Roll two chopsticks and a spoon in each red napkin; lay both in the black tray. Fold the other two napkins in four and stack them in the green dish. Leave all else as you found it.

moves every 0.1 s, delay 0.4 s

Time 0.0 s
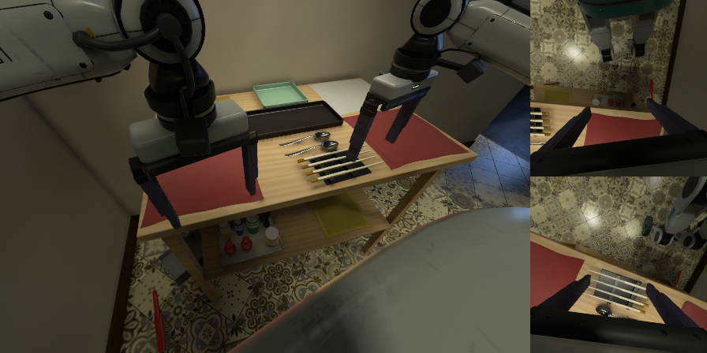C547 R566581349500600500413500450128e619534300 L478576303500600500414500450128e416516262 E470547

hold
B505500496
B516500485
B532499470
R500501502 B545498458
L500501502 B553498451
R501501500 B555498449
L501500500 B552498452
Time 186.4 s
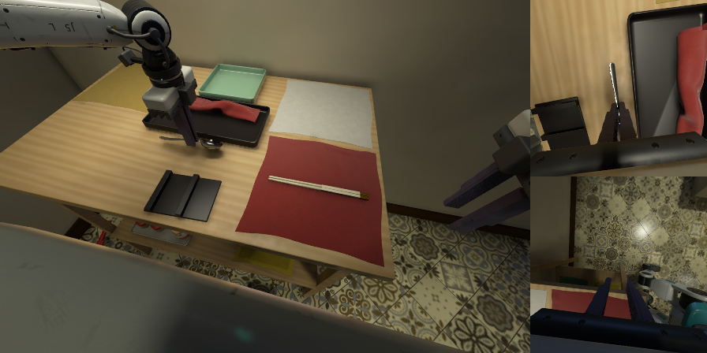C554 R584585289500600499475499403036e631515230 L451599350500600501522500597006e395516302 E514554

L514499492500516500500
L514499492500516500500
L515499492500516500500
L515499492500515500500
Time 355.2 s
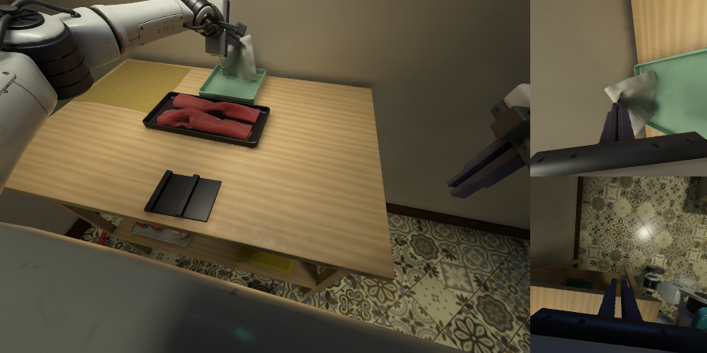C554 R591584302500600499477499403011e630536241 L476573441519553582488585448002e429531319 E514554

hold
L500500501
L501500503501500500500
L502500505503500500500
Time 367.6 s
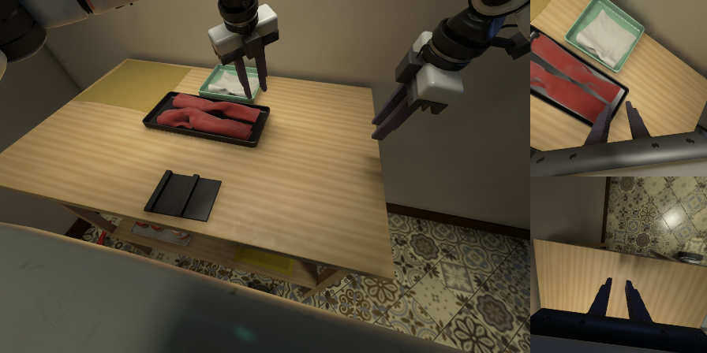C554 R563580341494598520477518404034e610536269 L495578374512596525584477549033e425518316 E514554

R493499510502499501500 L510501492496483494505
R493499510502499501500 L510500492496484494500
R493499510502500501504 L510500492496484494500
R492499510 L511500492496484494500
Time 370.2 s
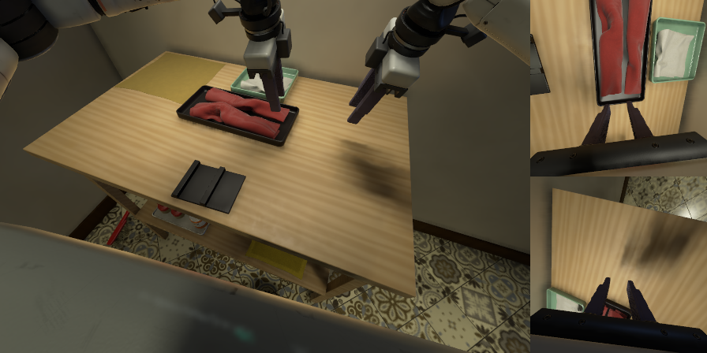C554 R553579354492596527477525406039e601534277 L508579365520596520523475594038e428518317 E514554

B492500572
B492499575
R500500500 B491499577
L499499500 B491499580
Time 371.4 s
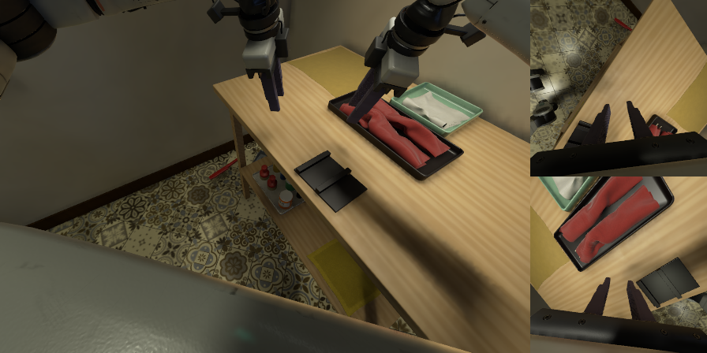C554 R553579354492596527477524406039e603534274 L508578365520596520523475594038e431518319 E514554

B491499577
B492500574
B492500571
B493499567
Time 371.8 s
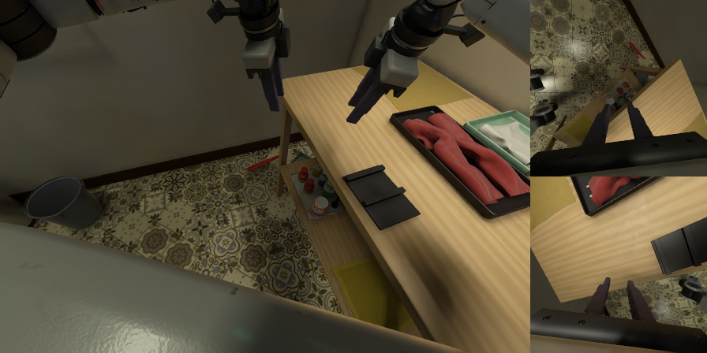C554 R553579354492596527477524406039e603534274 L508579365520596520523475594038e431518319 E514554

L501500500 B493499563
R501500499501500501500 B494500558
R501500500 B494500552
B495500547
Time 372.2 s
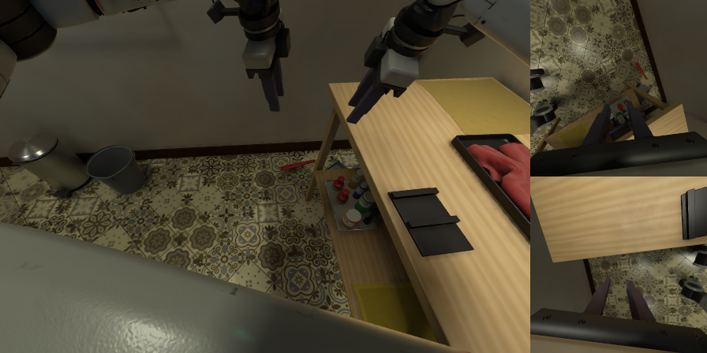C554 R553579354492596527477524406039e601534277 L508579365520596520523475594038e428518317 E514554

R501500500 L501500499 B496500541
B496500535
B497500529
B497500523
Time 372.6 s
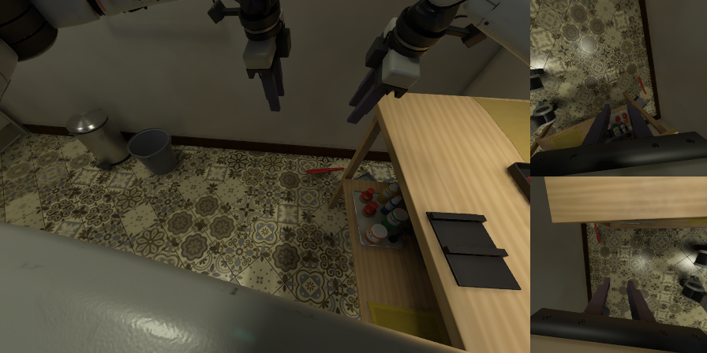C554 R553579354491596527477525406039e601535277 L508579365520596520523475594038e428518317 E514554

B498500516
R501500499 L501500500 B499500509
L502500500 B502500503
B509500500
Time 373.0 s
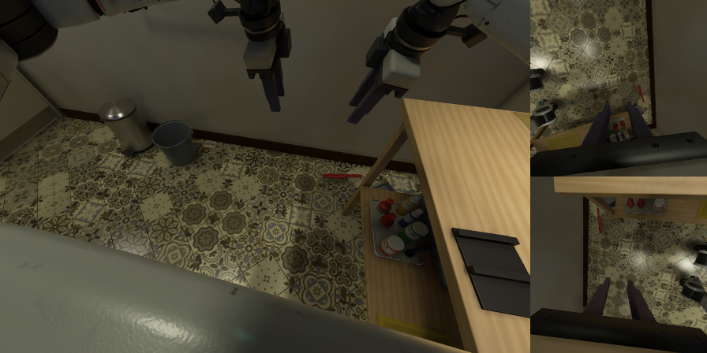C554 R553579354491596527477525406039e602535276 L508579365520596520523475594038e429518318 E514554

B520500499
B533500499
R501502502 B544500500
B552500500
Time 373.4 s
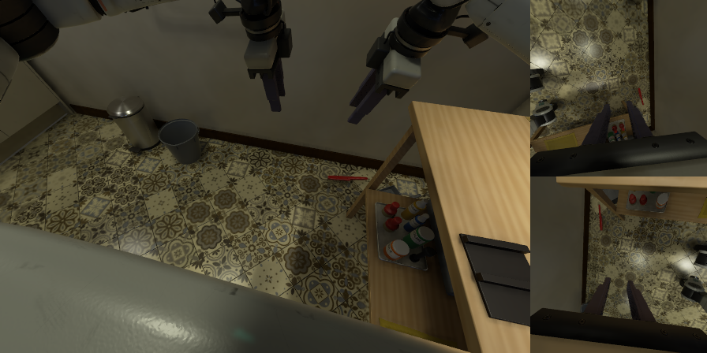C554 R554579354491596528477525406039e602535276 L509578365520596520523475594038e428518317 E514554

B558500500
B563499499
B565499499
B564500500
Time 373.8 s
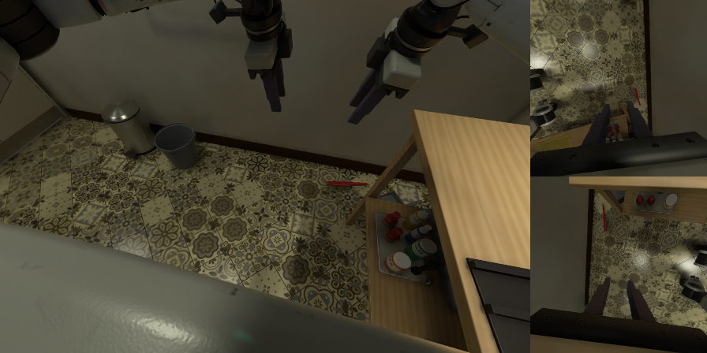C554 R554579354491596528477525406039e602535276 L509579365520596520523475594038e428518317 E514554

B561501500
B557500500
B550500499
B540500499
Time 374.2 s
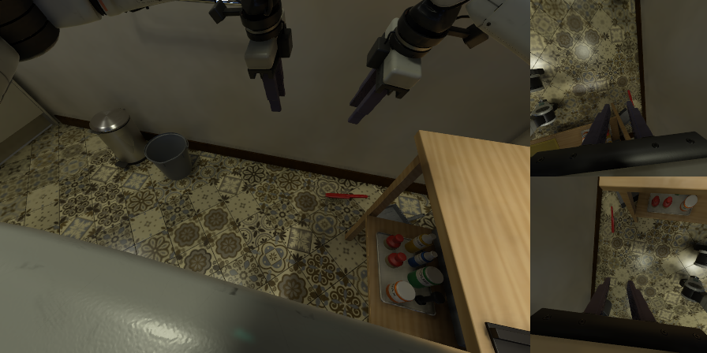C554 R554579354491596527477525406039e602535276 L509579365520596520523475594038e428518317 E514554

B529500500
B518500500
hold
B501500496
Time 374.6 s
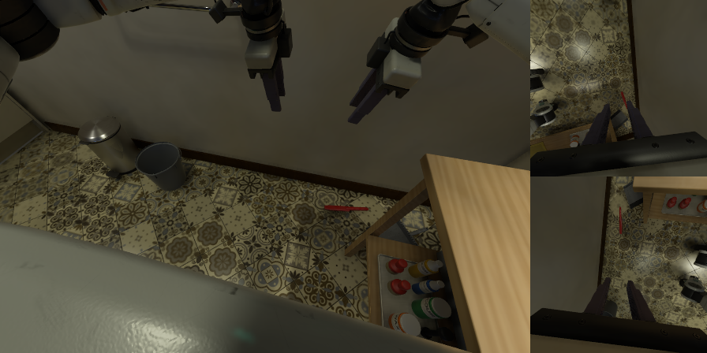C554 R554579353491596527477525406039e601535276 L509579364520596520523476594038e428518316 E514554

B500500490
L500500500 B502500483
B503500476
R501500500 B504500470
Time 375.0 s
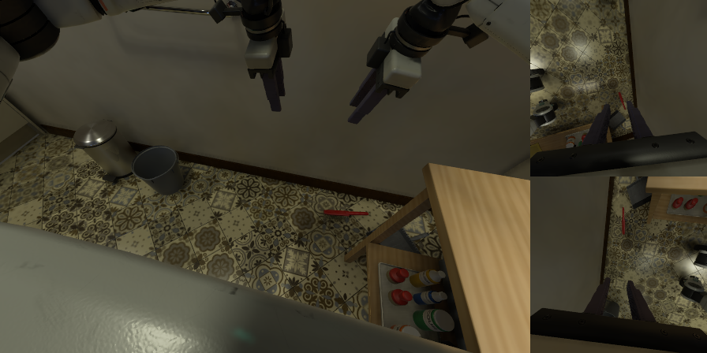C554 R554579354491596527477525406039e602535276 L509579365520596520523475594038e429518317 E514554

L501500500 B504500463
B505500457
L501500500 B505499451
R501500500 B506499446
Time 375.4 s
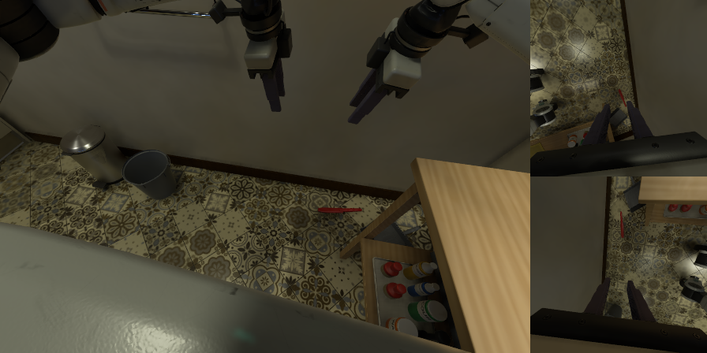C554 R554579354491596527477525406039e602535276 L509579365520596520523475594038e428518317 E514554

B506500441
L501500500 B507500436
B507500432
B507499428
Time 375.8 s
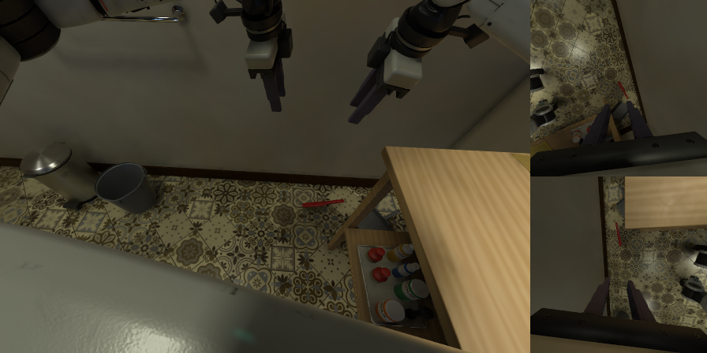C554 R554579354491596528477525406039e602535276 L509579365520596520523475594038e429518317 E514554

R501500499 B508499425
B508499422
B508500420
B509500418
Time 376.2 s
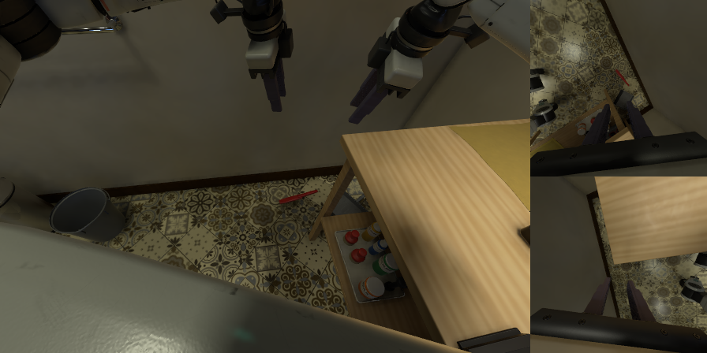C554 R554579354491596528477525406039e602535276 L509579365520596520523475594038e429518317 E514554

B509499416
L501500500 B509499415
B509499416
B509500416
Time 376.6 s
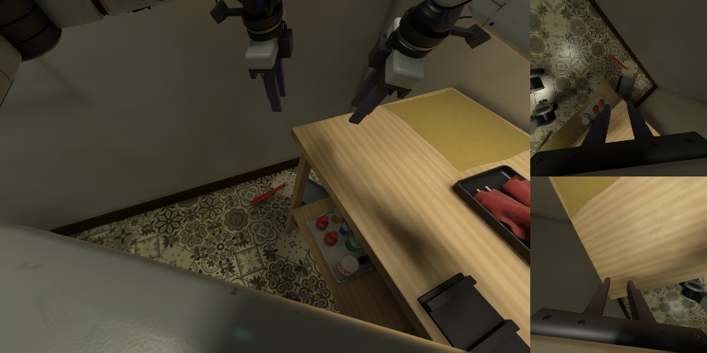C554 R554579353491596528477525406039e602535276 L509579365520596520523475594038e429518317 E514554

B508500417
B508499419
B508499421
B508499423
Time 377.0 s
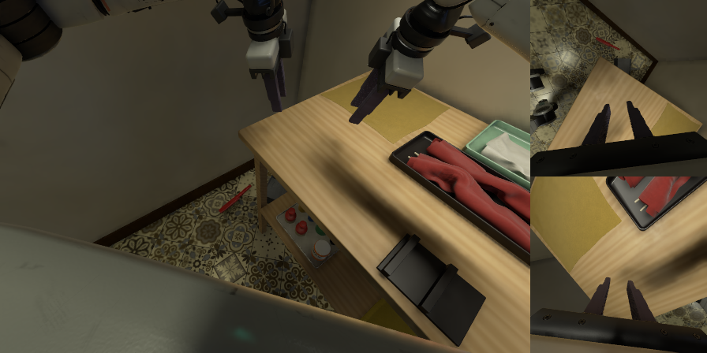C554 R554579353491596528477525406039e602535276 L509579365520596520523476594038e429518317 E514554

B508500426
B508500430
L499500500 B507500434
B506499439
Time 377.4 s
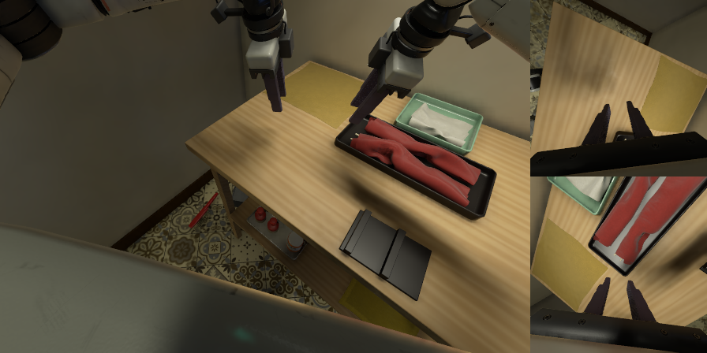C554 R554579353491596528477525406039e602535276 L509579365520596520523476594038e429518317 E514554

B506499444
R499500500 B505500449
B505500454
B504500460
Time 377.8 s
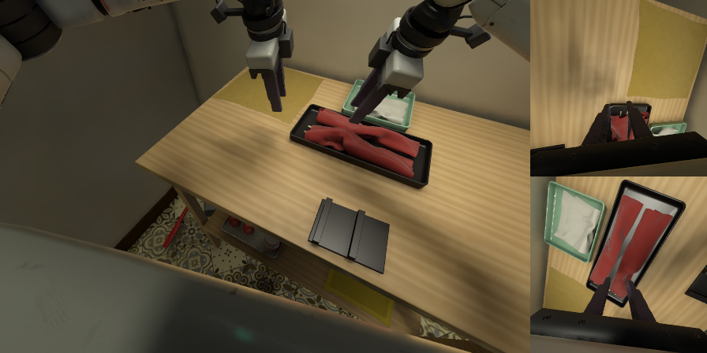C554 R554579353491596528477525406039e602535276 L509579365520596520523476594038e429518317 E514554

L499499500 B504500466
B503500473
R499500500 L499500500 B502500480
B501500487
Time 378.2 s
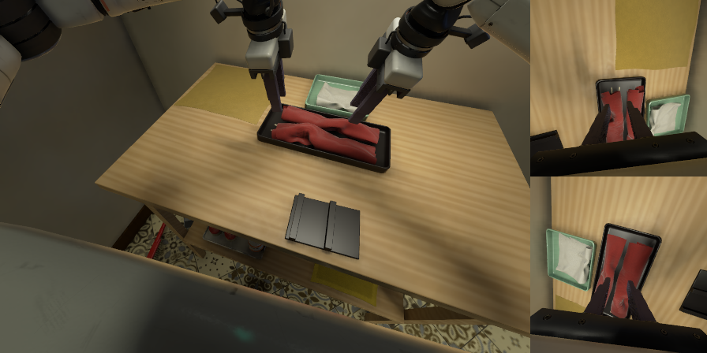C554 R554579353491596528477525406039e601535277 L509579365520596520523475594038e427518316 E514554

R499500501 L499500500 B501500493
R499500501
B503500500
B504500500
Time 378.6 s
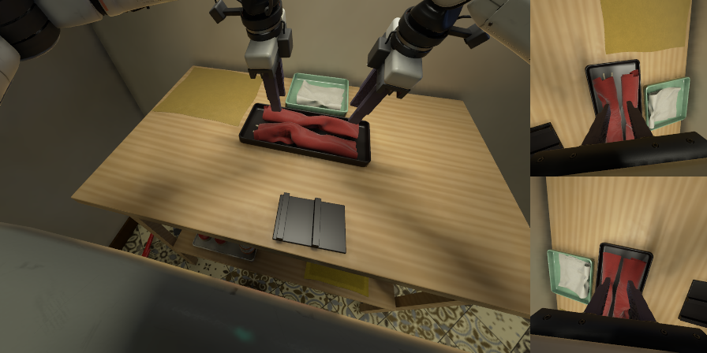C554 R554579353491596528477525406039e602535276 L509579365520596520523475594038e428518317 E514554

hold
hold
hold
hold
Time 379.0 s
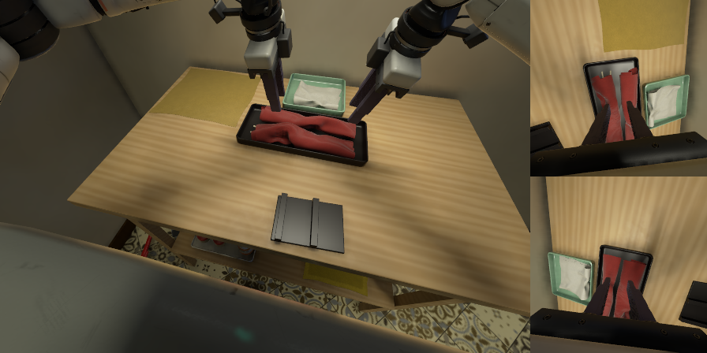C554 R554579354491596528477525406039e602535276 L509579365520596520523475594038e428518317 E514554

hold
hold
hold
hold
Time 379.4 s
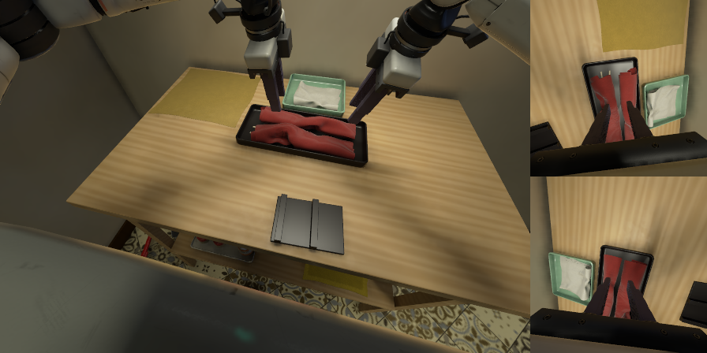C554 R554579354491596527477525406039e602535276 L509579365520596520523475594038e428518317 E514554

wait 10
E497498
E481486
E459468
E443455
E447458
hold
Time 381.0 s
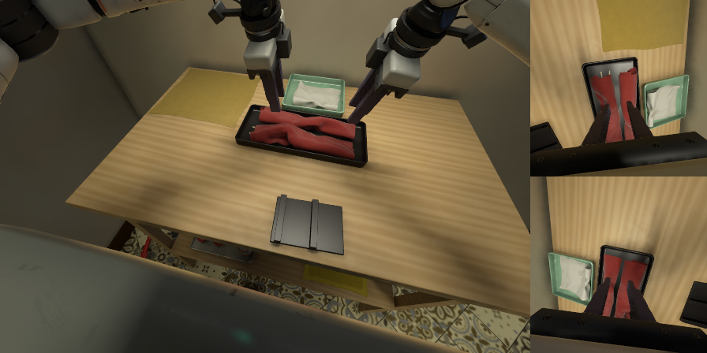C553 R551579354491596527479525405039e601535278 L506579365520596521521475595038e427518315 E513554

hold
hold
hold
hold
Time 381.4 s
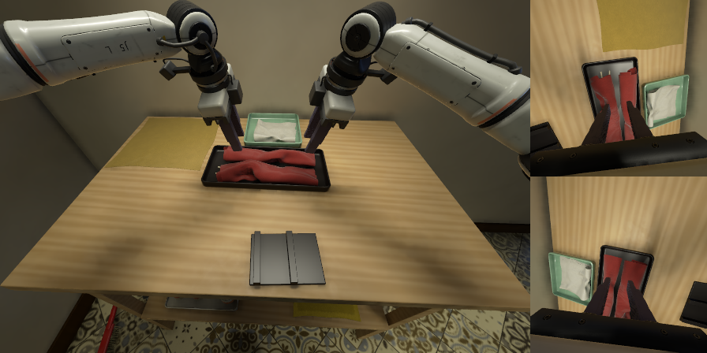C544 R524582360485596525500525403039e589538296 L478582361515596524500475597038e411521296 E501544

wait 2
R499501503 L501501503
R499501507501500500500 L502501507501500500500
R497503513503500500500 L504503513503500500500
R496504518503500500500 L505504518503500500500
R496504520503500500500 L506505520503500500500
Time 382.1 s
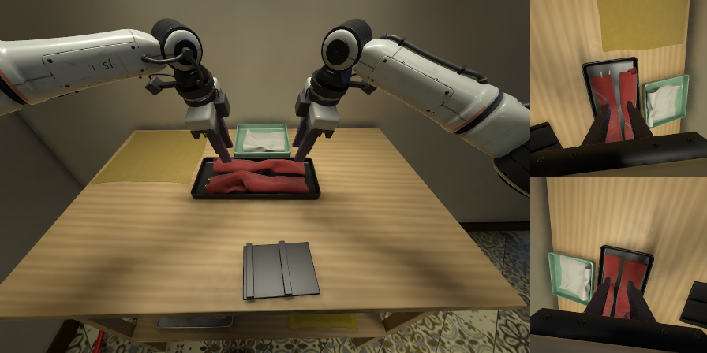C543 R522583361485596524501525403039e587539298 L475582360514596525498475597038e410522294 E500543

R496504522504500500500 L506504521504500500500
R496504522505500500500 L506504521505500500500
R495504521505500500497 L506504521504500500500
R496504521504500500500 L507504522504500500500
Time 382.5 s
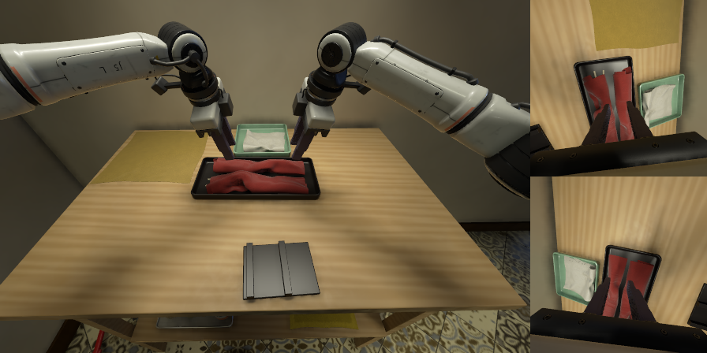C543 R521584366485595527501528404039e585539299 L477583365514595527498473596038e413522295 E500543

R496504522504500500500 L507504522504500500500
R496504522504500500500 L506504521504499500500
R495504521504500500500 L506504521504499500500
R495506520504500500500 L506506520504500500500
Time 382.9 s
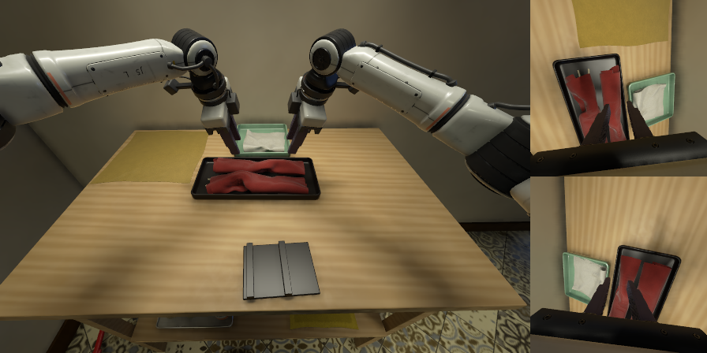C543 R519585375485593533502533406039e580540300 L479585374514593533499467594038e418525298 E500543

R496508519504500500500 L505508519504500500500
R496511517 L505511518
R495513515 L505514516
R495515514 L504515514501500500500
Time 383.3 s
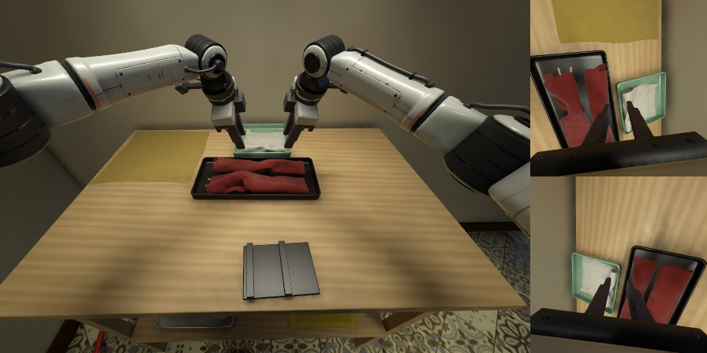C543 R517587385485592537502538407036e573540302 L482587384514592538498462593038e426527300 E500543

R496514513501500500500 L504514513
R497510509 L503510510
R498506506 L502506506501500500500
hold
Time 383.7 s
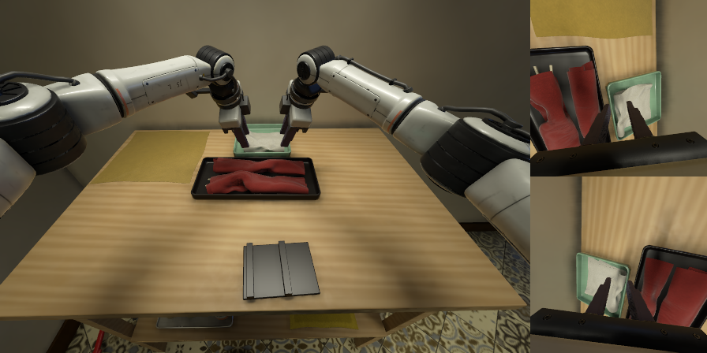C543 R514593393484590540502541409036e563541302 L485593392514590540498459591038e435532302 E500543

hold
R500500500 L500500500
hold
R500500501
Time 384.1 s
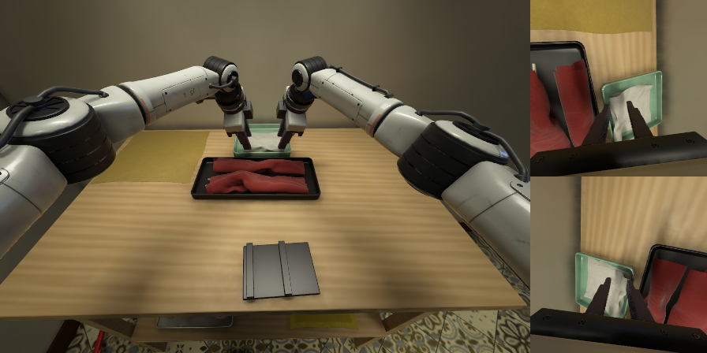C543 R513597396484590540502541409036e558542302 L486597396514590541498458591038e440535302 E500543

R500499502502500500500 L500500500
R499499504503500500500
R500499508505501499500
R499498512508501499500
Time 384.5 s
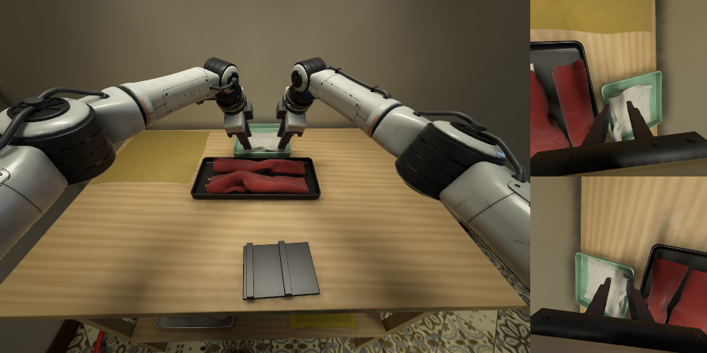C543 R513597396484590541502541409036e558542302 L486597396514590542498458591038e440535302 E500543

R499497513509501499500
R499497513510501498500
R498497513510501498500
R498499513510501499500e505502500
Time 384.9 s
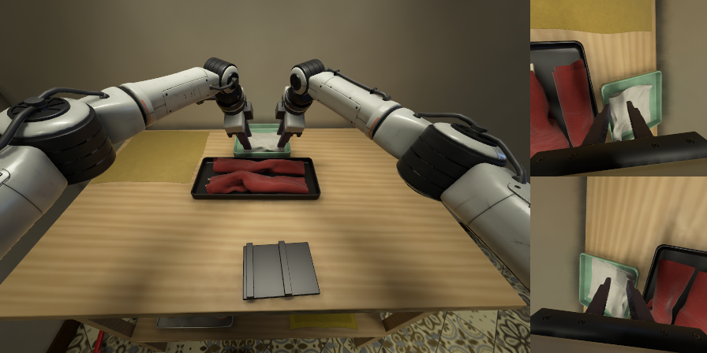C543 R513596399485587546502547412036e559543302 L486597396514590542498458591038e440535302 E500543

R499503512510501499500
R499506510509501499500
R499510507508501499500
R499511505506501500500
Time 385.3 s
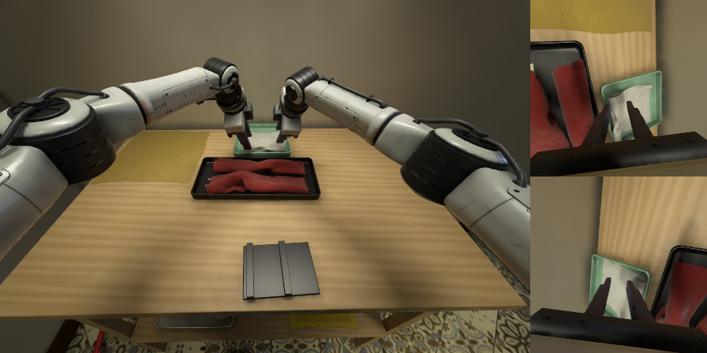C543 R512595405488579560502561421036e562545302 L486597396514590542498458591038e440535302 E500543

R499511503503500500500
R500508502
R500505501
hold
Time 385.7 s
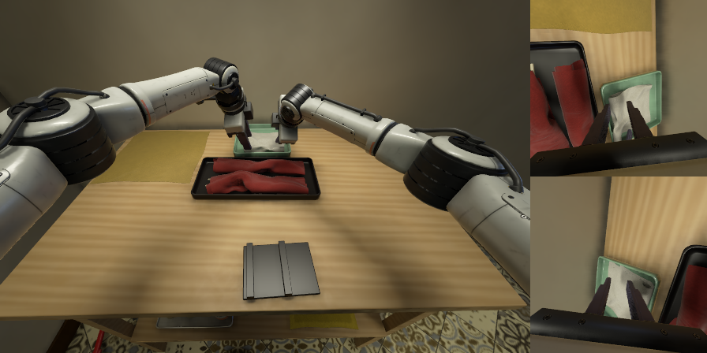C543 R512599409490571569501570428036e563548302 L486597396514590542498458591038e440535302 E500543

hold
hold
hold
R500501500
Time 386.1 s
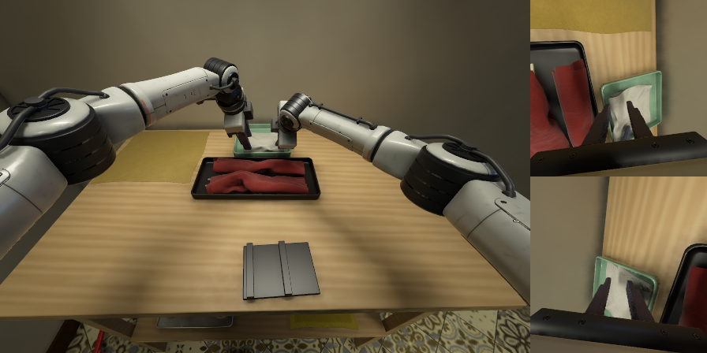C543 R512601409490571570501570429036e563550302 L486597396514590542498458591038e440535302 E500543

R500502500
R500503500
R500503500
R500502500
R500502500
R500502500
R500503500
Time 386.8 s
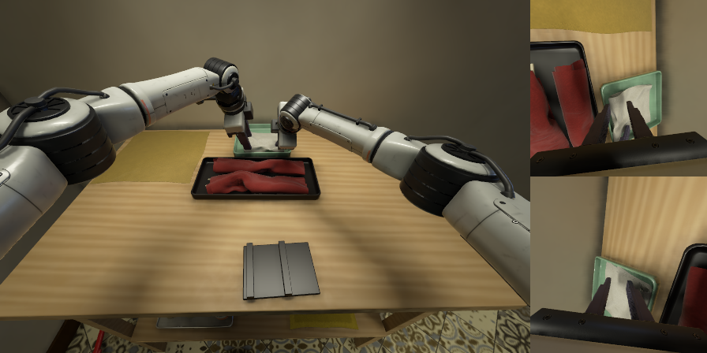C543 R512602409490571570501570429036e562550302 L486597396514590542498458591038e440535302 E500543

R500503500
R500504500
R500505500
R500500500
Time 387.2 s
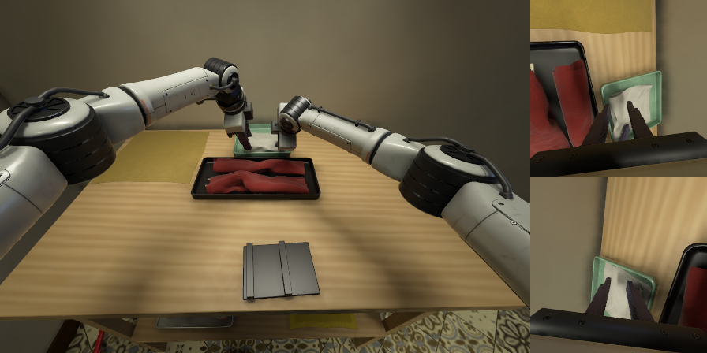C543 R512603409490571570502570429036e562550302 L486597396514590542498458591038e440535302 E500543

hold
hold
R500501500
hold
hold
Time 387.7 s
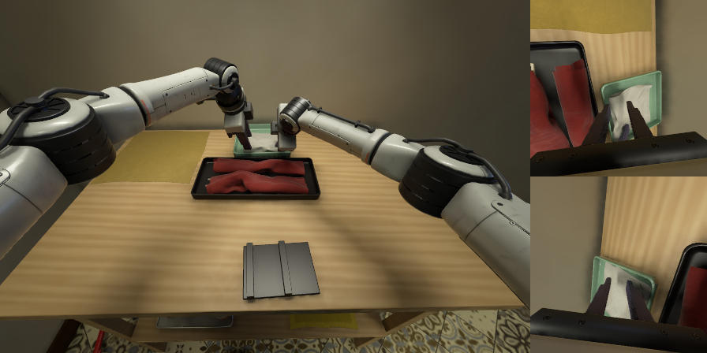C543 R512603409490571570502570429036e562550302 L486597396514590542498458591038e440535302 E500543

R500501501
R500501502
R500501504
R500501506
R500501507
R500501507
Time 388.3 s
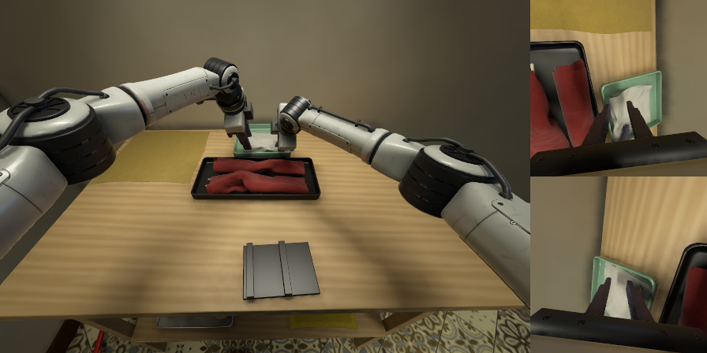C543 R512603410490571570502570429035e562551302 L486597396514590542498458591038e440535302 E500543

R501501507
R500501507
R500501505
R500501503
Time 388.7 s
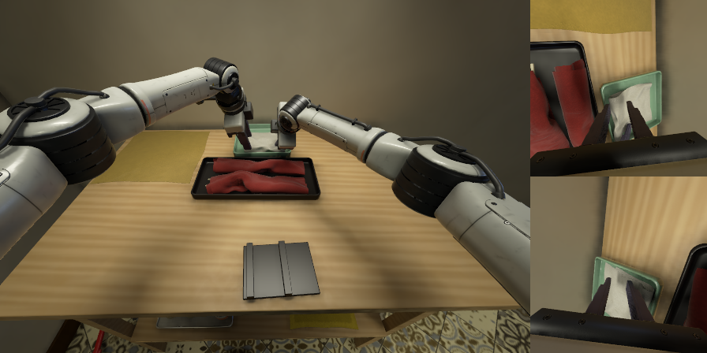C543 R511603412490571570502570429035e558550302 L486597396514590542498458591038e440535302 E500543

R500501502
hold
hold
R500498501
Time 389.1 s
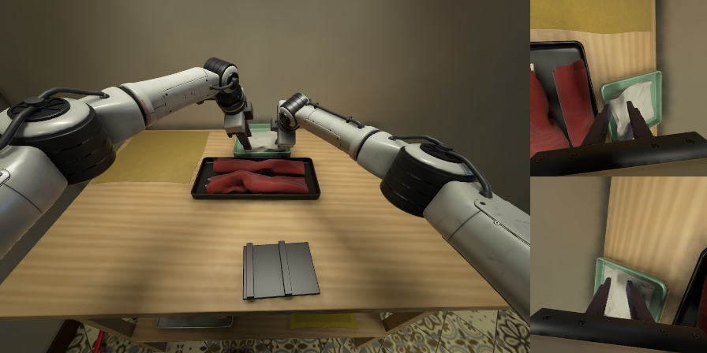C543 R512603414490571570502570429036e554550302 L486597396514590542498458591038e440535302 E500543

R500495501 L500500501
R500490500 L501500502501500500500
R501487499 L502500502
R502488497499500500500 L502500501501500500500
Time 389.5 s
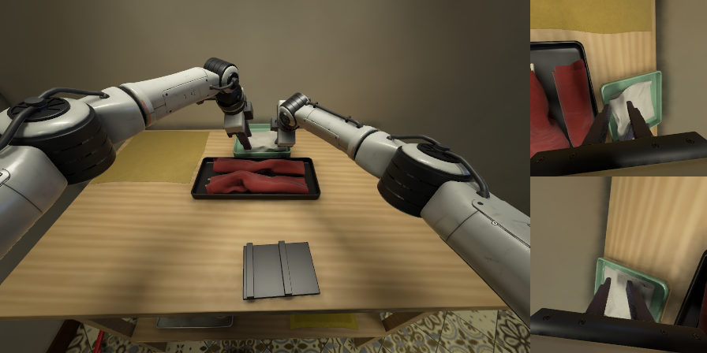C543 R511603414490571570502570429036e554550301 L486597396514590542498458591038e440535302 E500543

R501491495496500501500 L502500502501500500500
R501494492494499501500 L501500502501500500500
R501496491494499501500 L501500502501500500497
R503497491494499501500 L501500502502500500500
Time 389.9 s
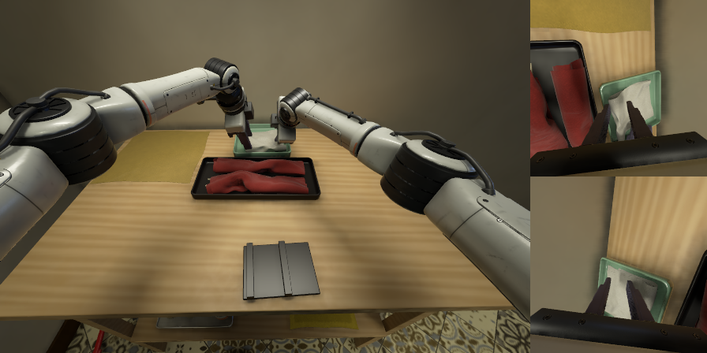C543 R512599414490571570502570429036e556548302 L486597397514589543498457590038e440535302 E500543

R503497490493499501500 L501500502
R503497490493499501500 L500501502
R502497490493499501500 L501502502
R502499489493499501500 L501503501
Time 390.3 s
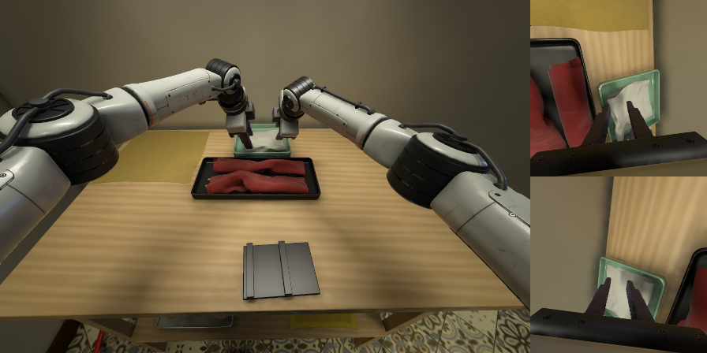C543 R512596411489576564501564423036e557545302 L487597397514589544498456590038e440535302 E500543

R501501487493499501500 L500503501
R502502486494500501500 L499503501
R502503487494500501500 L500503501
R501507490495499501500 L501503501
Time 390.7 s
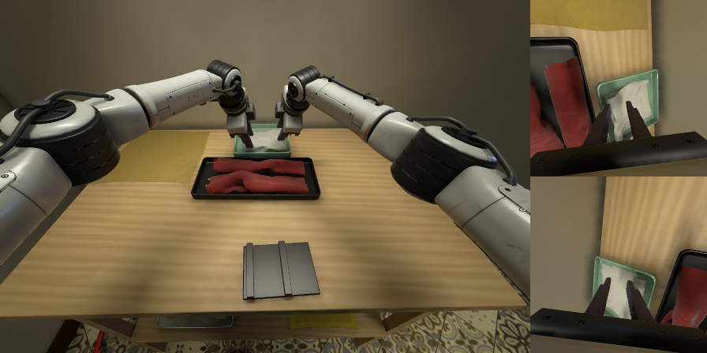C543 R514595406486582555502556417036e557543302 L487597398514588545498455589035e441536302 E500543

R501509494496499501500 L500502502
R501508497 L500502501
R500506499 L500501501
hold
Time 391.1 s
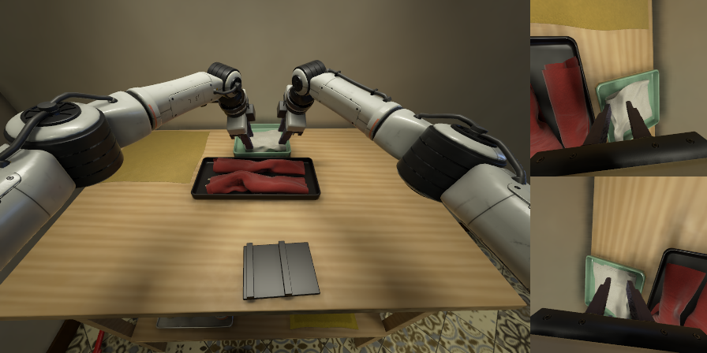C543 R514596401485587547501548412036e559543302 L487598399514588545498455589035e442536302 E500543

hold
R500500501
hold
hold
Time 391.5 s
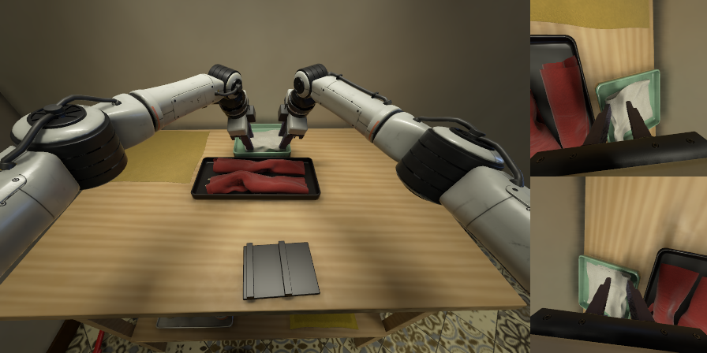C543 R514599400484588545502546411036e559544302 L487599399514588545498455589035e443537302 E500543

L500500500
R500501500 L500501500
R500502500 L500502500
R500504501 L500504501
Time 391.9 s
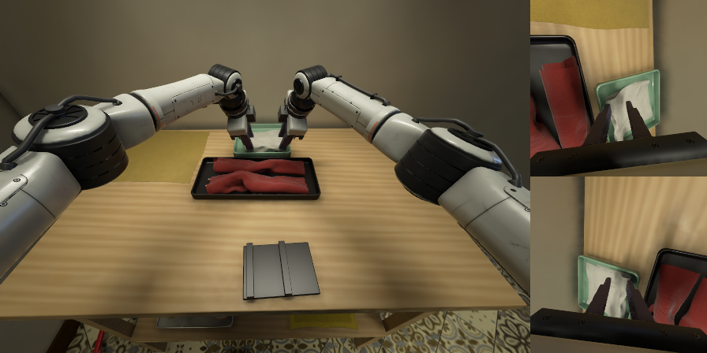C543 R514599400484588545502546411036e559544302 L487599399514588545498455589035e443537302 E500543

R500505501 L500505502
R500505501 L500506502
R500505502 L500506501
R500505502499500499500 L500506501
R500506501 L500505502
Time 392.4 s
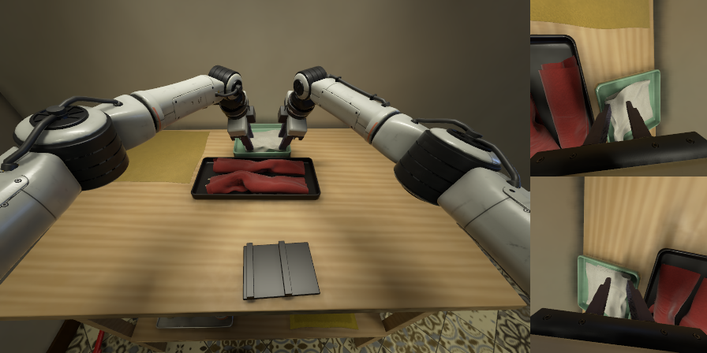C543 R514600400484588545502546411036e558545302 L487600399514588545498455589035e444538302 E500543

R499505501 L500505502
R500504501 L500504501
R500502501
L500501500
